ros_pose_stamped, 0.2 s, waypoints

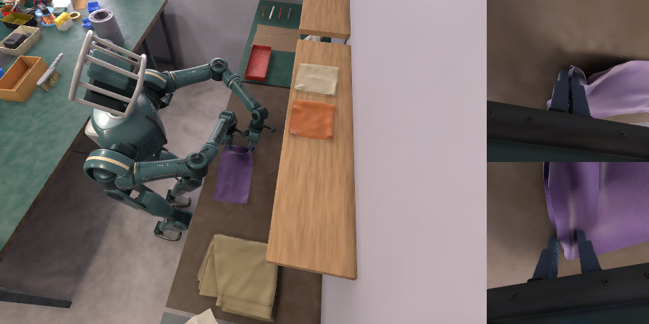R 394 170 793, 1 -5 -100, 0 -100 5, 25. L 504 168 810, -15 -24 -96, 0 -97 24, 2. Base. Camera 598 -609 1929, -9 52 -85, 99 17 0
right_pose: {position: {x: 0.3939, y: 0.1699, z: 0.7933}, orientation: {x: 1.000, y: -0.002, z: 0.006, w: 0.026}}
right_gripper: {position: 0.0250}
left_pose: {position: {x: 0.5037, y: 0.1675, z: 0.8100}, orientation: {x: 0.990, y: -0.009, z: -0.075, w: 0.123}}
left_gripper: {position: 0.0021}
base: {forward: 0.0000, left: 0.0000, turn_left: 0.000}

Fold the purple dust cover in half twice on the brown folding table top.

right_pose: {position: {x: 0.3943, y: 0.1659, z: 0.7903}, orientation: {x: 0.999, y: -0.002, z: 0.005, w: 0.036}}
right_gripper: {position: 0.0225}
left_pose: {position: {x: 0.5039, y: 0.1675, z: 0.8100}, orientation: {x: 0.990, y: -0.009, z: -0.076, w: 0.123}}
left_gripper: {position: 0.0000}
base: {forward: 0.0001, left: 0.0000, turn_left: 0.000}
